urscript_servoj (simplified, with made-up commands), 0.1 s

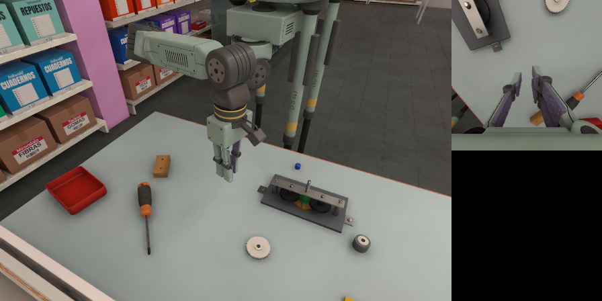R joints 34 110 -76 110 -67 95 -2, 625 185 99, 1 0 -100, 99 -16 1, 19. Torso joints 597. Base. Camera 1002 440 520, -64 -45 -63, -57 82 0
servoj([0.5931, 1.9189, -1.3324, 1.9126, -1.1723, 1.6649, -0.0343])
rq_move(214)
set_torso([0.597])
set_base([0.000, 0.000, 0.0000])

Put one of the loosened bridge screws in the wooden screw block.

servoj([0.4868, 1.9273, -1.3245, 1.9414, -1.1507, 1.6590, -0.0465])
